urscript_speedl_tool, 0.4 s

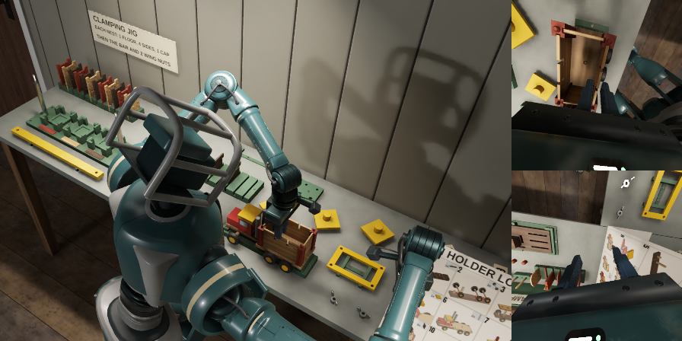R 358 940 587, 1 100 1, 18 -1 98, 56. L 110 1042 867, 0 100 1, -55 0 -83, 15. Base. Camera 1983, 3 68 73, 100 -4 0

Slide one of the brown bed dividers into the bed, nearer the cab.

speedl(in_tool([0.000, 0.000, 0.000, 0.00, 0.00, 0.00]), a=5) # right
rq_move(124) # right
speedl(in_tool([-0.159, -0.079, -0.045, -0.01, 0.01, 0.66]), a=5) # left
rq_move(220) # left
set_base([0.000, 0.000, 0.000])
